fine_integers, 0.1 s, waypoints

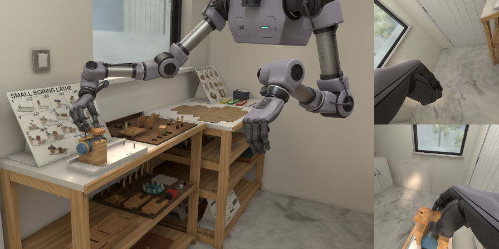R 599 -266 157, -17 52 -84, 88 47 12, 28, tips 15 25 124, 22 66 125, 5 71 125, -12 43 56, -28 40 50. L 345 322 213, -3 16 -99, -100 5 4, 0, tips 15 -41 124, 21 -51 125, 5 -50 125, -11 -51 122, -29 -52 109. Base. Camera 998 923 493, -55 -79 -25, -83 56 4
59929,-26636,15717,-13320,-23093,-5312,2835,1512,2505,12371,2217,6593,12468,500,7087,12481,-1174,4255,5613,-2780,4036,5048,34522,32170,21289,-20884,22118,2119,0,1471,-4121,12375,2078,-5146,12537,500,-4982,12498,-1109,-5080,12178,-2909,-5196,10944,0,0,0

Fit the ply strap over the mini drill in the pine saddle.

59929,-26636,14917,-13336,-23120,-5286,1405,1723,4260,11889,2163,5989,12304,500,5722,11984,-1154,4178,5573,-2748,4003,5071,34430,32072,21306,-20871,22054,2164,0,1516,-4449,12218,2076,-4873,12451,500,-4955,12555,-1135,-5073,12180,-2913,-5191,10945,-9,27,1
